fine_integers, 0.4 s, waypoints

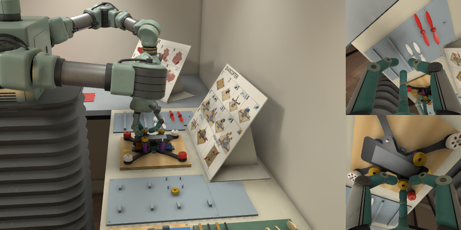R 410 34 57, 0 0 -100, -100 6 -1, 28, tips 0 -22 132, 19 11 132, -19 11 132. L 448 304 130, 0 0 -100, 100 -5 0, 25, tips 0 21 147, 18 -10 147, -18 -10 146. Base. Camera 364 -1097 572, 12 92 -37, 99 -12 2
41014,3367,5741,-21524,22878,-101,2818,0,-2203,13212,1919,1089,13206,-1939,1078,13221,44792,30421,13042,22736,21666,60,2539,0,2082,14678,1785,-1038,14672,-1784,-1036,14627,0,0,0

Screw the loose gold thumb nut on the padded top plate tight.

41080,3401,5719,-30326,8131,-73,2897,0,-2225,13231,1925,1100,13228,-1953,1063,13229,44804,30420,13044,22741,21675,66,2564,0,2051,14658,1826,-1005,14599,-1800,-1033,14623,10,-2,0
